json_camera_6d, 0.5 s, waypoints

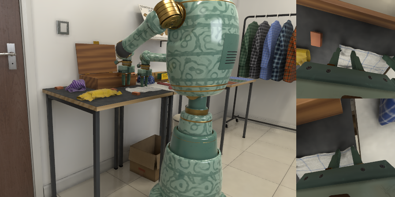R -31 -98 1701, -8 97 24, 65 -14 75, 33. L -150 -104 1562, -6 97 24, 67 -14 73, 33. Base. Camera 1094, 4 -97 -22
{"right": {"position": [-0.031, -0.098, 1.701], "rotation": [-0.754, -0.216, 0.621, 0.653, -0.137, 0.745], "gripper": 0.033}, "left": {"position": [-0.150, -0.104, 1.562], "rotation": [-0.744, -0.203, 0.636, 0.665, -0.138, 0.734], "gripper": 0.033}, "base": [0.000, 0.000, 0.000]}

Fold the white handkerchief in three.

{"right": {"position": [-0.032, -0.096, 1.701], "rotation": [-0.754, -0.207, 0.623, 0.653, -0.138, 0.745], "gripper": 0.030}, "left": {"position": [-0.154, -0.105, 1.566], "rotation": [-0.744, -0.209, 0.635, 0.665, -0.138, 0.734], "gripper": 0.033}, "base": [0.000, 0.000, 0.000]}
